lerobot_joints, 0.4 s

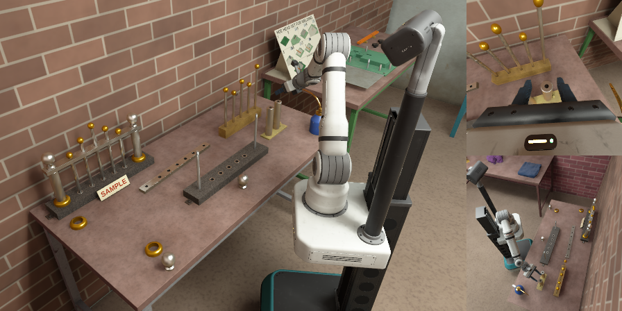R joints 85 30 105 86 29 68, 218 -646 1018, 53 -56 -64, -73 -68 0, 52. Torso joints 492. Base. Camera 307 1081 1864, 7 -81 -58, -100 -9 1
{"j1.pos": 85.5, "j2.pos": 29.5, "j3.pos": 104.7, "j4.pos": 85.6, "j5.pos": 28.7, "j6.pos": 67.9, "grip.pos": 47, "t1.pos": 491.7, "forward.pos": 0.0, "left.pos": 0.0, "turn_left.pos": 0.0}

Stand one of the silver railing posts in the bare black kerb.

{"j1.pos": 85.2, "j2.pos": 30.4, "j3.pos": 104.0, "j4.pos": 85.8, "j5.pos": 28.0, "j6.pos": 68.0, "grip.pos": 47, "t1.pos": 491.6, "forward.pos": 0.2, "left.pos": 0.0, "turn_left.pos": 0.0}
